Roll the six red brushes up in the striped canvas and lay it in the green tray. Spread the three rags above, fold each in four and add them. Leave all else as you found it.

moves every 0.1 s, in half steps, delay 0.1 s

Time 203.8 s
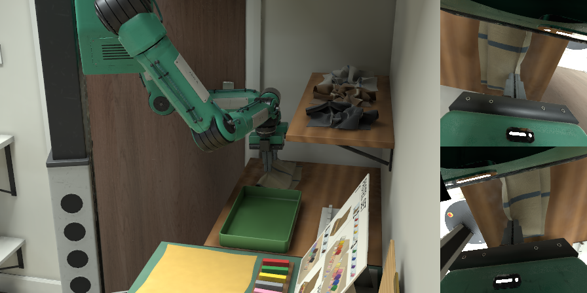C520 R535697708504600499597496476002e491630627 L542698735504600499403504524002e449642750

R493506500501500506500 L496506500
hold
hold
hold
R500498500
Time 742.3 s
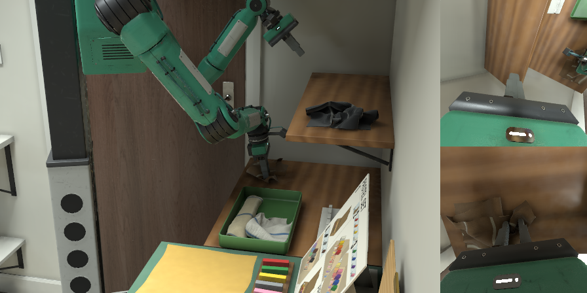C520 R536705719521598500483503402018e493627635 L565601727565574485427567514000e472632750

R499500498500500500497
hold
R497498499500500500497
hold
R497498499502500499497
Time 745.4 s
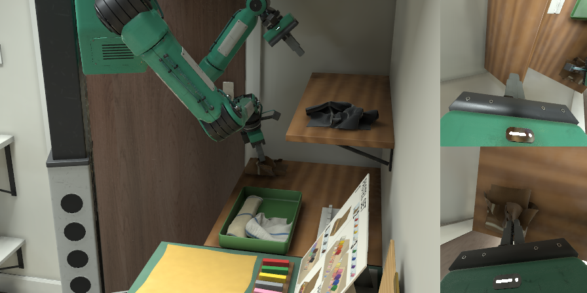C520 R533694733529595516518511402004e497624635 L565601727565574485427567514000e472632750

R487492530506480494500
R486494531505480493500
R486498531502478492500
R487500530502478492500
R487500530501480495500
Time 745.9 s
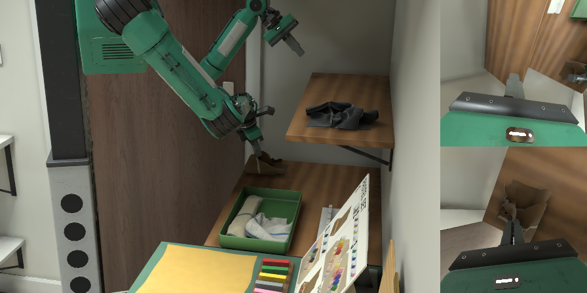C520 R530693742530592524537512408004e496623639 L565601727565574485427567514000e472632750

R487502530501480495500
R487504530503480494500
R487504530503480494500
R488504528501480495500
R490502522501484495500e507490517
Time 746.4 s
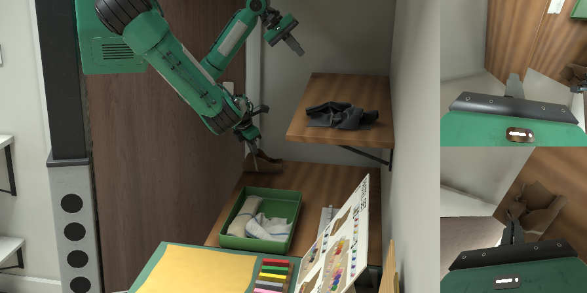C520 R527695750530590531554511417004e496622644 L565602727565574485427567514000e472632750

R492500514502488496500
R495500507
hold
hold
hold
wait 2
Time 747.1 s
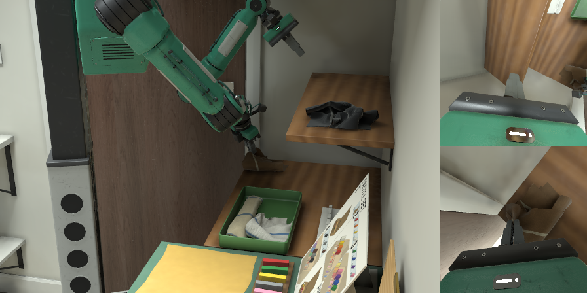C520 R526695752530589534558511420004e497621645 L565602727565574485427567514000e472632750

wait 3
R500496493
R502494487499498498500
R504490479
R507488475497498499500
R507488475
R508490474500496500500
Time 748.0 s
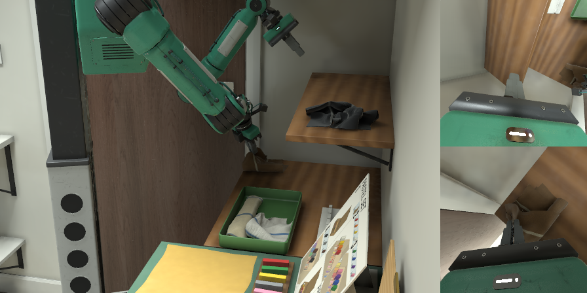C520 R527693748530590533560509420004e499621640 L565601727565574485427567514000e472632750

R509492476499494498500
R512496477499494498500
R515504482499492498500
R517510486499492498500
R517516490499492498500
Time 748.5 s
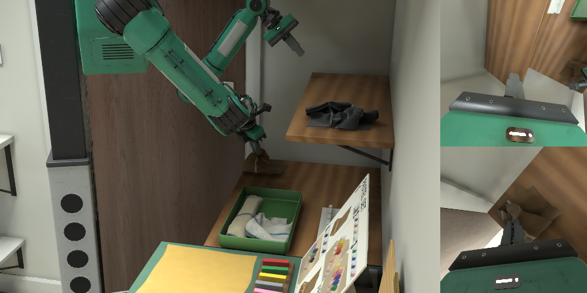C520 R531693743529590534564508424004e501620635 L565601727565574485427567514000e472632750

R514518497499492498500
R512520500499492498500
R508520502500494500500
R505518501500496500500
R502512503
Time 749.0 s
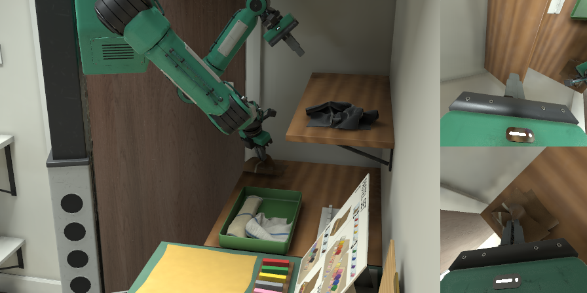C520 R534699743527590535569507428004e501620637 L565602727565574485427567514000e472632750

R498506501500498500500
hold
R499498498
hold
hold
hold
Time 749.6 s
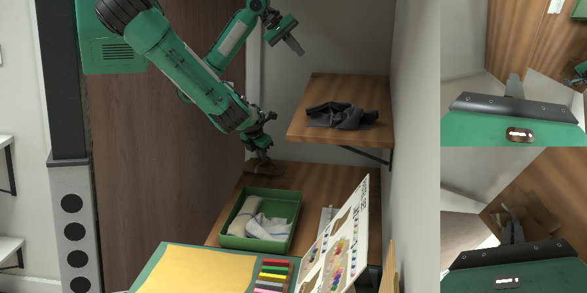C520 R535700743527590535569507428004e501620638 L565602727565574485427567514000e472632750

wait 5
R503502501499496498500
R507504500499492498500
R508504502499490498500
R510504501499492498500
R505502501499494498500
hold
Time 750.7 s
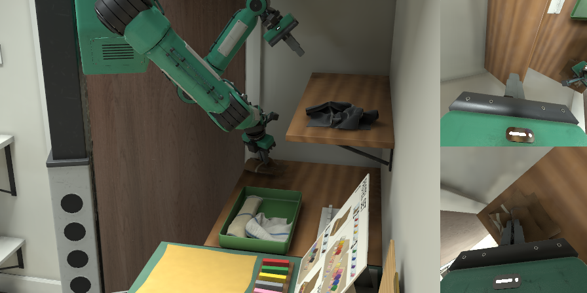C520 R537702744526590536574506433004e502619640 L565602727565574485427567514000e472632750

hold
hold
R497496499500500500528
hold
hold
R499498498
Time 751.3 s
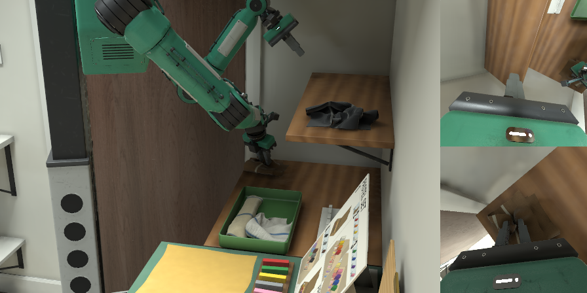C520 R537702744526590536574505433032e502619640 L565602727565574485427567514000e472632750

hold
hold
hold
R496490498500502500500e508494498
R494480494500506500500e508494491
R491468489500508500500e508496482
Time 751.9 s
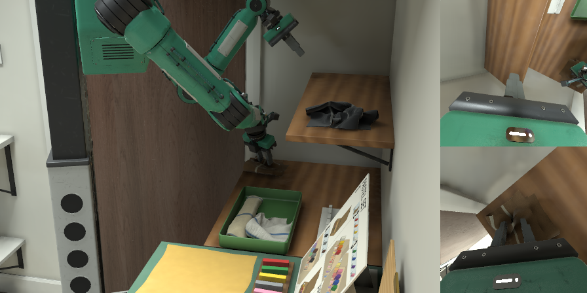C520 R537701744526590535574505433032e503618639 L565602727565574485427567514000e472632750

R488462484500510500500e508498477
R491464480501514502500
R496468477500518504500
R498474476497524506500
R498478476498528508500
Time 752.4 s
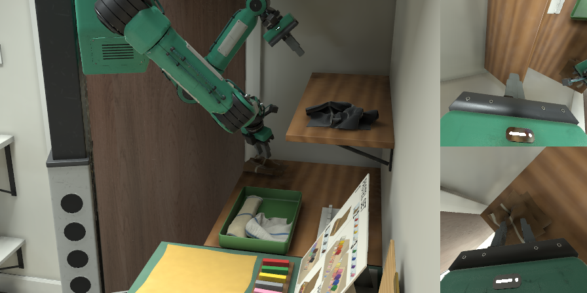C520 R535692739528590532564507424032e504619633 L565601727565574485427567514000e472632750

R499480473498530508500
R500478468498530508500
R501478469498528508500
R501480469498530508500
R500484472498530508500e501500495
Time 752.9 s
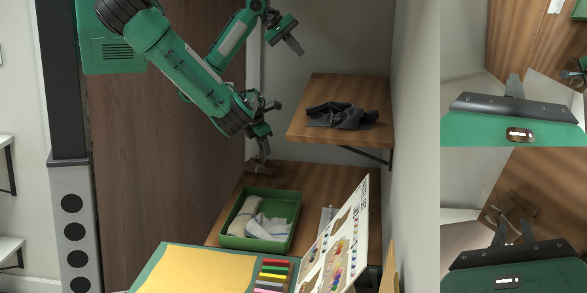C520 R536687732528593522541509409032e503620630 L565601727565574485427567514000e472632750

R501488474498530508500
R501490474500530507500
R501492474501530506500
R502496476501530506500
R503498477503528505500
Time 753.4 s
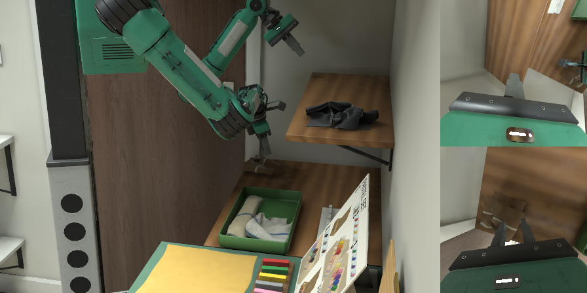C520 R537684726527595514514510401032e501622628 L565602727565574485427567514000e472632750

R501500478503530505500
R501502478500530504500
R502502483502524503500
R501500486501516502500
R500500491501508502500
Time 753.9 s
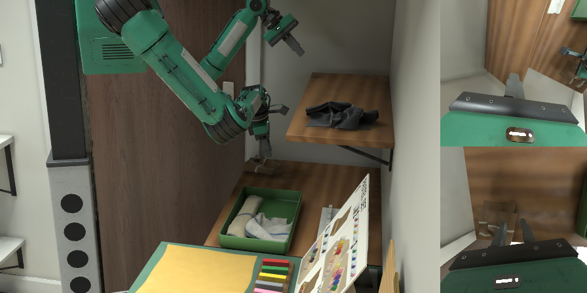C520 R538685721525596509489512401032e498624626 L565601727565574485427567514000e472632750

hold
hold
hold
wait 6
R495504503500506500510
R492512509500512500500e496500521
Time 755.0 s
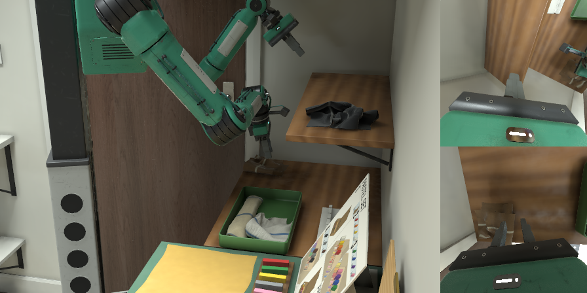C520 R538685720525596509486512402032e498625627 L565601727565574485427567514000e472632750

R487522517500518500500e490504531
R485528522499522498500
R482532522500524500500
R484530521500522500500
R489526513500514500500
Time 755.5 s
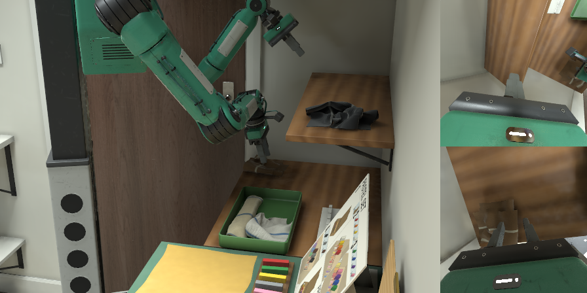C520 R535692725526597504468512406042e493627636 L565602727565574485427567514000e472632750

R494522506
R496520500
R497520499
R497520499
R497522499
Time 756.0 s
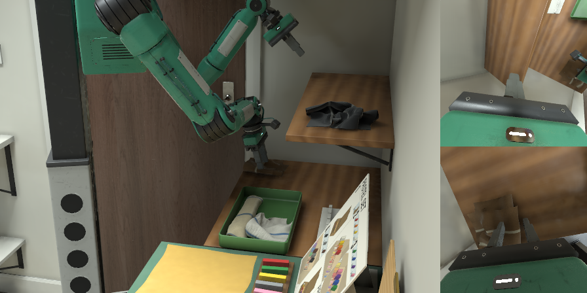C520 R534699727526596502465512407042e491628639 L565602727565574485427567514000e472632750

R497520502
R498518501
R497516499
R499512498
hold
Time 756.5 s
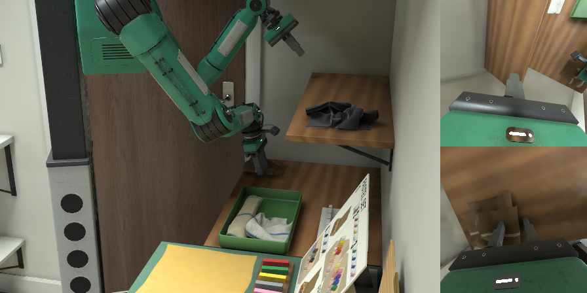C520 R533704727526596502465512407042e489628641 L565602727565574485427567514000e472632750

hold
hold
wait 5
R497500499
hold
hold
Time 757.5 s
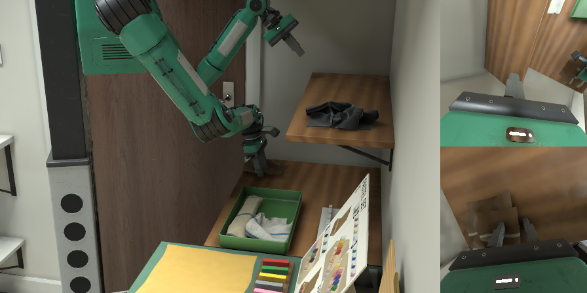C520 R533705727526596502465512407042e489628641 L565602727565574485427567514000e472632750

hold
R499498498500500500497
hold
R499498498502500499497
hold
R496498498500500500497
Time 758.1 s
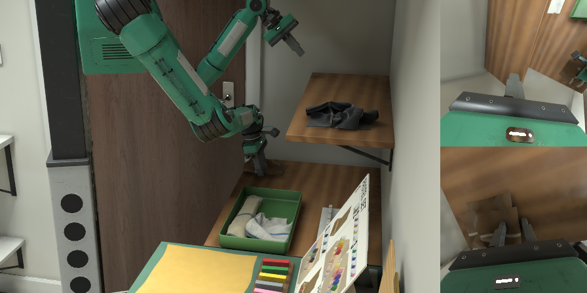C520 R533705727527596503465513407036e489628641 L565602727565574485427567514000e472632750

hold
R499498498500500500497
hold
R499498498500500500497
hold
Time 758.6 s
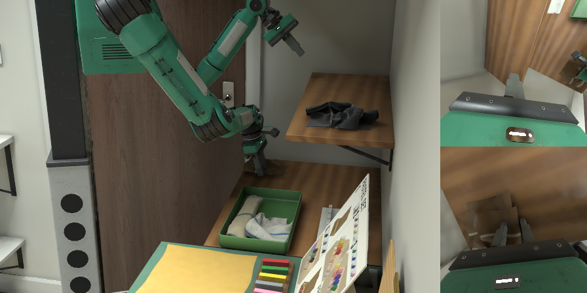C520 R533705727526596503465512407027e489628641 L565602727565574485427567514000e472632750

R499498498500500500497
hold
R497498499500500500497
R497498499
R497498499499500498497
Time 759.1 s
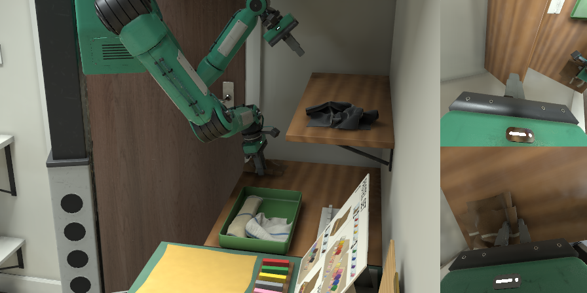C520 R533705727526596502465512407021e489628641 L565602727565574485427567514000e472632750

hold
R499500498500500500497
hold
R499498498500500500497
hold
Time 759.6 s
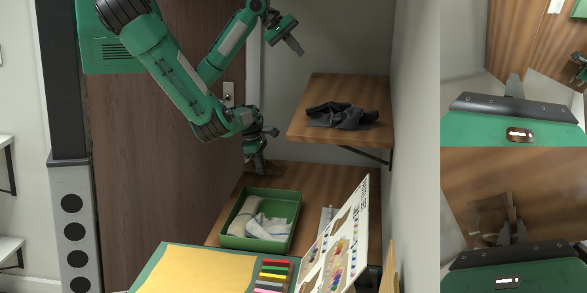C520 R533705727527596502465512407013e489628641 L565602727565574485427567514000e472632750

R499498498502500499497
hold
R498500497500500500497
hold
hold
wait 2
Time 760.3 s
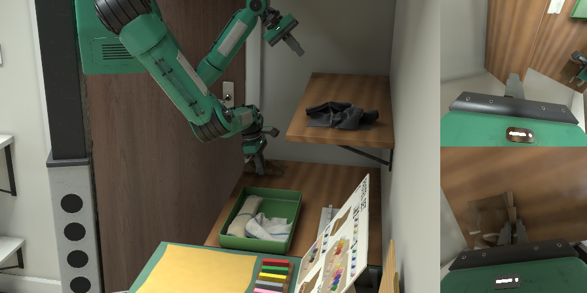C520 R533705727527596503465512407012e489628641 L565602727565574485427567514000e472632750

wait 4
R499498498500500500496
R499498498500500500504
hold
R497498499500500500504
hold
hold
R499500498
hold
hold
R500498493502498499500e507498489
R501496486503496498500e510500473
R504492475508494498500e508504458
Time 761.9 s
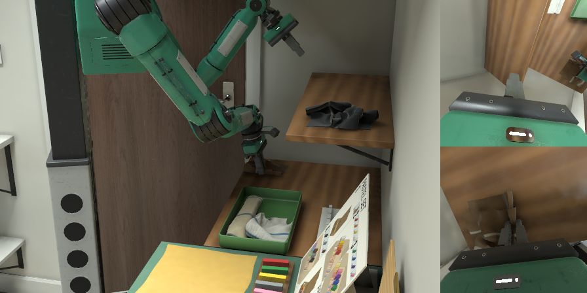C520 R533705727527596503466513407011e490628638 L565602727565574485427567514000e472632750

R505490469510492497500
R506490467510490497500
R504490468510490497500
R506490467510490497504
R507490468508490498500
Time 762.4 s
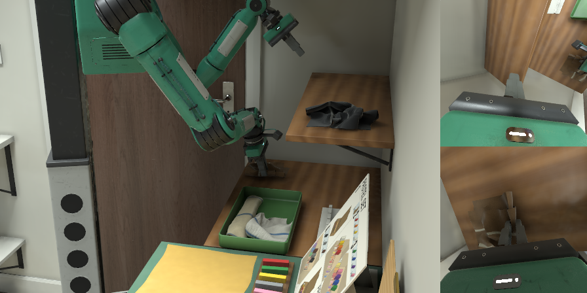C520 R535703719529595514474522406011e491630624 L565601727565574485427567514000e472632750

R507488468508492498500
R505486469506494499500
R507486468506494499500
R507486468506494499500e510492457
R507486468506494499500
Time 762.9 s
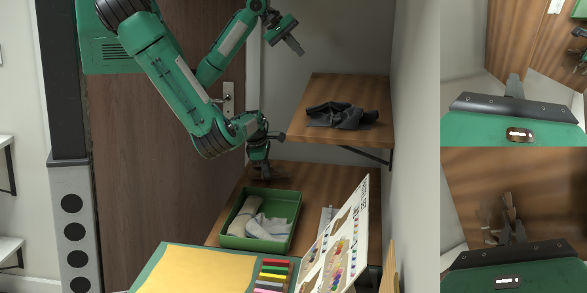C520 R537700711529593522480528406010e492629611 L565601727565574485427567514000e472632750

R507486468504494500500
R507486468504494500500
R505486469506496499500
R507486468506496499500
R505486469506494499500
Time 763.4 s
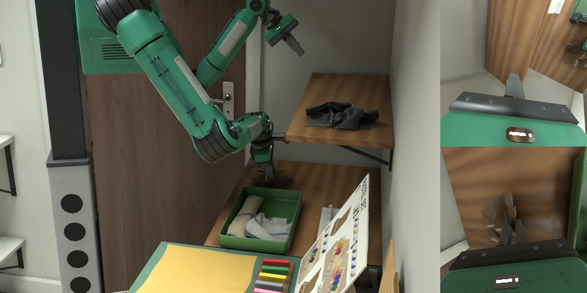C520 R539697703528592528485533407010e492628600 L565601727565574485427567514000e472632750

R507486468505494497500
R507488468505494497500
R505488469504496500500e505484465
R504488468504498500500e505484465
R504488468
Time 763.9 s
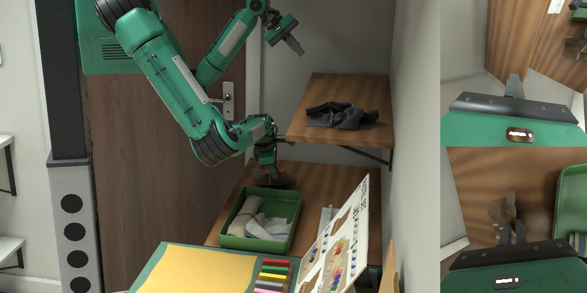C520 R542693694528590533490537408010e493624590 L565601727565574485427567514000e472632750

R503488466503500501500
R504488468504502500500
R503490466
R501492474502502499500
R502492483
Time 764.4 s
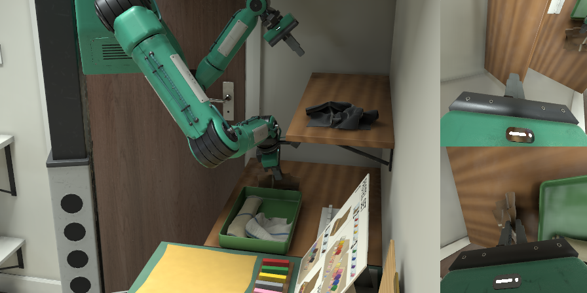C520 R543691685528589536489540409010e491622582 L565601727565574485427567514000e472632750

R501494490
R500496496
hold
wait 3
R498500504
hold
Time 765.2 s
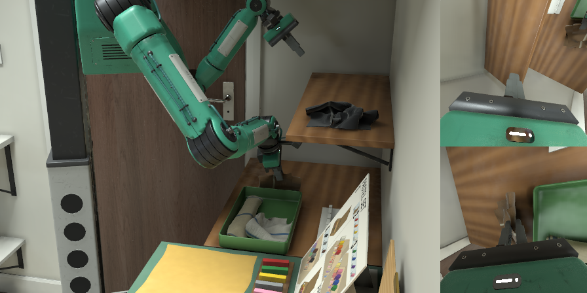C520 R543690684529589536489540409010e491622581 L565601727565574485427567514000e472632750

hold
hold
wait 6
R498496492502502499500
R497494483
R497492474502504499500
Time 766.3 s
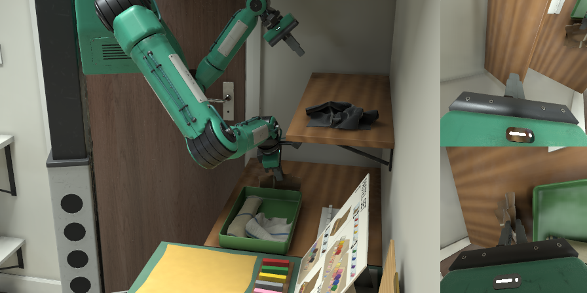C520 R543690682529588536488541410010e490622579 L565602727565574485427567514000e472632750

R496492468503506501500
R495492464503508501500
R496490465503508498500e491488468
R495492464502506499500e491488468
R494494465502506499500e488490470
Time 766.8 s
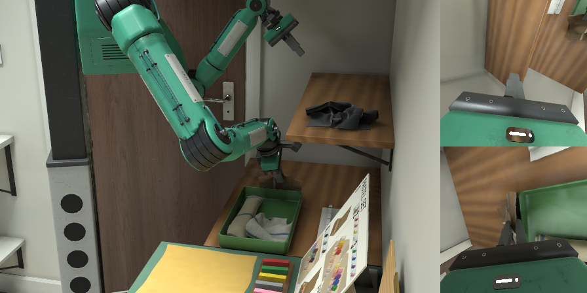C520 R543688673532588537483543411010e487620571 L565601727565574485427567514000e472632750

R494496465502506499500
R491496464502506499500
R489496465
R491498464500504500500
R489498465502504499500
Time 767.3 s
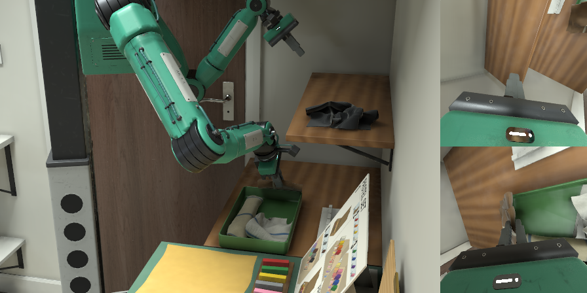C520 R541688664533587536479544413010e482617563 L565601727565574485427567514000e472632750

R491498464502504499500
R489500465500504500500
R489500465500504500500
R489502465
R489502465502502499500
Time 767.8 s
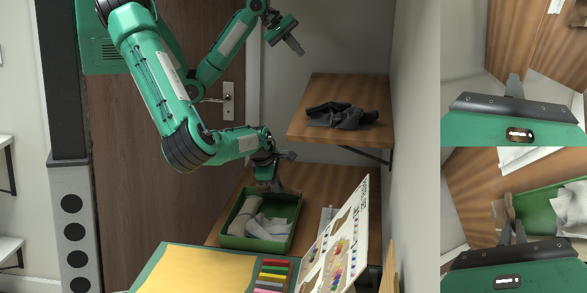C520 R539688654535586536476545414010e477614556 L565601727565574485427567514000e472632750

R487504466
R488504468e492482477
R488504468e494480478
R488504468
R487506466502500499500
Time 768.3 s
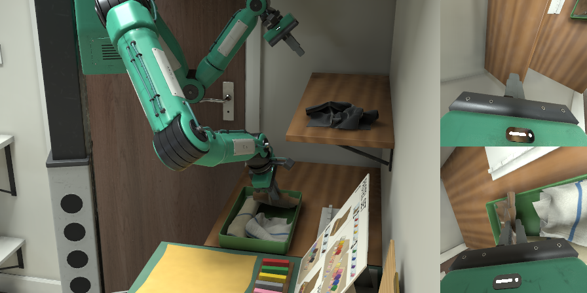C520 R536690645535586536476546415010e473609549 L565601727565574485427567514000e472632750

R488506468
R490504474
R493502483
R495500491
hold
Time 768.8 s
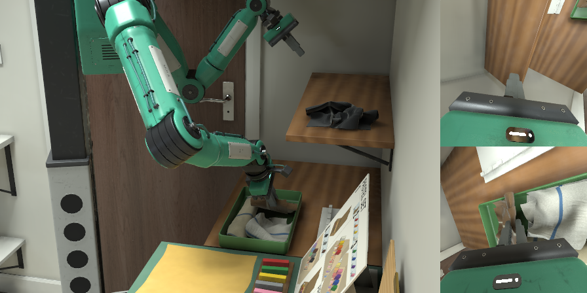C520 R535691638536586537476547415010e471607545 L565601727565574485427567514000e472632750

R498498501
hold
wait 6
R495500496
R492502491
R489504485500502500500
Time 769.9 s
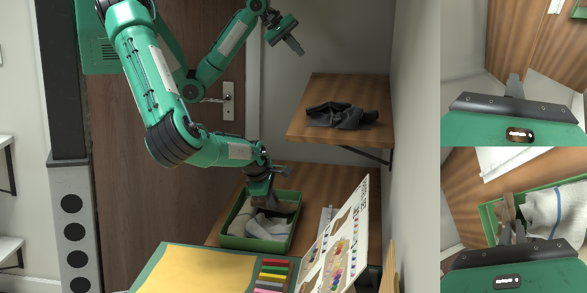C520 R534691637536586537476547415010e470606545 L565601727565574485427567514000e472632750

R487506482498502501500
R488508479
R487508477
R485508478498502501500
R486508480
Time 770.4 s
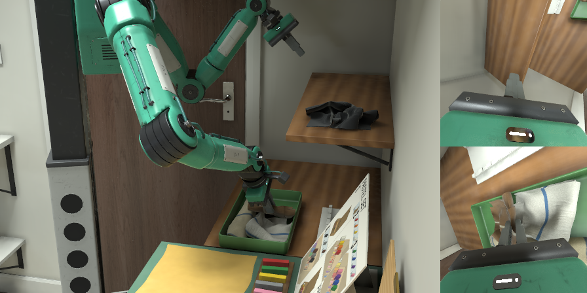C520 R531694632535586536474546415010e467604542 L565601727565574485427567514000e472632750

R489510481
R490512478497500499500
R488512479
R489512481497500499500
R492510486
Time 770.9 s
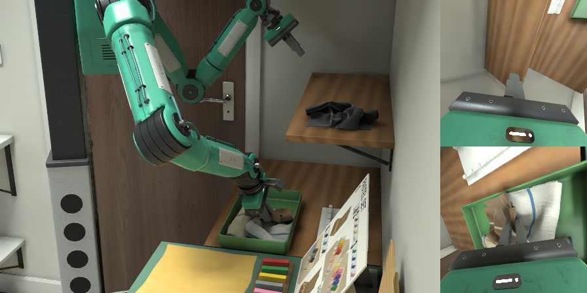C520 R529697626536587534474545414010e465603540 L565601727565574485427567514000e472632750

R494508490498500501500
hold
hold
hold
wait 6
R497498502500500500524
